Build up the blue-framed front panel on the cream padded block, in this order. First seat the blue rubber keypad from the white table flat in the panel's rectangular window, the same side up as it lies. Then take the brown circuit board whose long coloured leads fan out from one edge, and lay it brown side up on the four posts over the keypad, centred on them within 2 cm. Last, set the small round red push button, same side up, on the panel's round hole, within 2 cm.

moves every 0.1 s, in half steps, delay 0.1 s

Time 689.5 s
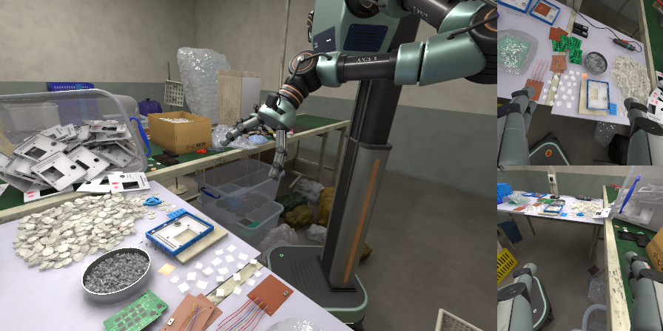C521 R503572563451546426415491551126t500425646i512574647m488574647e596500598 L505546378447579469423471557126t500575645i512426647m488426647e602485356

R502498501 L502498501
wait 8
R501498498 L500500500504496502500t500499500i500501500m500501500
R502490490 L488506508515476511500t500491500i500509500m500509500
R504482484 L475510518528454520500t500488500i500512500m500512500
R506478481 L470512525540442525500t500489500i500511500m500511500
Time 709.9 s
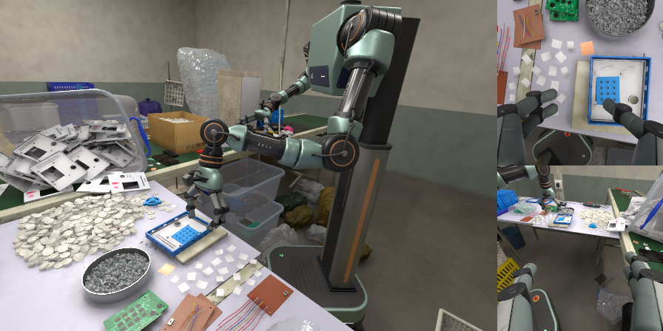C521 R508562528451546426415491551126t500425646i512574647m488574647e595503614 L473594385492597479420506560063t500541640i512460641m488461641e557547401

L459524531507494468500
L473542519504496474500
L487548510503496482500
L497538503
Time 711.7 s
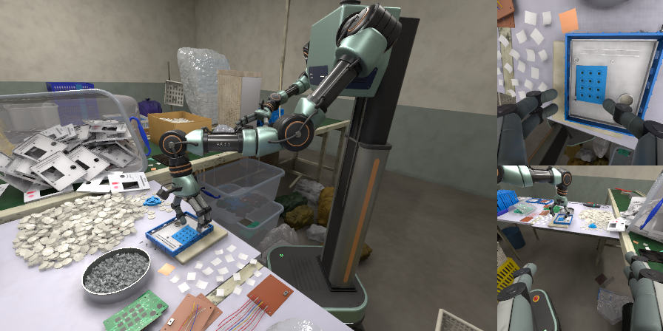C521 R508562527451546426415491551126t500425646i512574647m488574647e595503614 L468603392519597485422524557063t500541640i512460641m488461641e534537410

L530502495
L517508496
L507512499
L503510499
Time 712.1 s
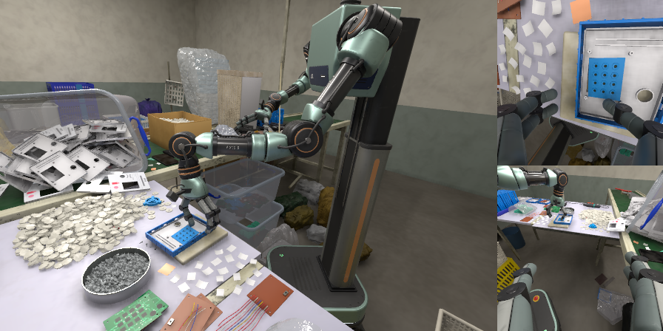C521 R508562527451546426415491551126t500425646i512574647m488574647e595502614 L473604392519597485422524557063t500541640i512460641m488461641e540541409

L503508499
hold
Lt500501501
hold
hold
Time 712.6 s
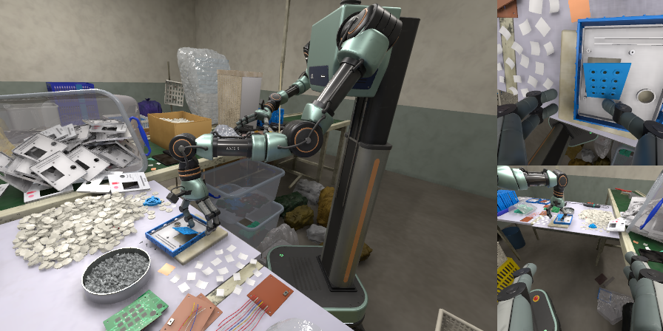C521 R508562528451546426415491551126t500425646i512574647m488574647e595503614 L472605392519597485422524557062t500540639i512460641m488461641e540541409

L503500499t500502501
L503498497
hold
L505498498t500502501
L506498496
L506498496t500501500
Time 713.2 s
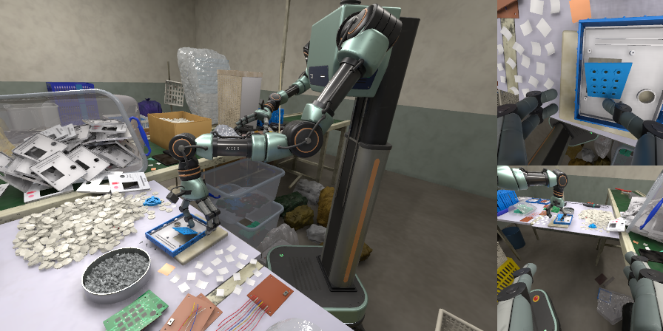C521 R508562527451546426415491551126t500425646i512574647m488574647e595503614 L473605391519597485422524557063t500541640i512460641m488461641e541541409

L504498495
L503496497t500499499
hold
L503496499
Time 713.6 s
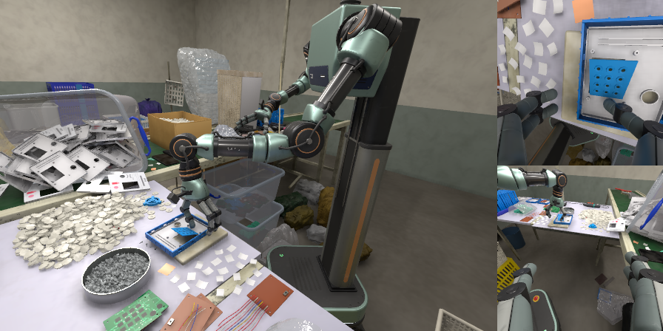C521 R508562527451546426415491551126t500425646i512574647m488574647e595502614 L473605391519597485422525557064t500542640i512460641m488461641e541541408

L503494499
L503494499
L501494498
L501492498
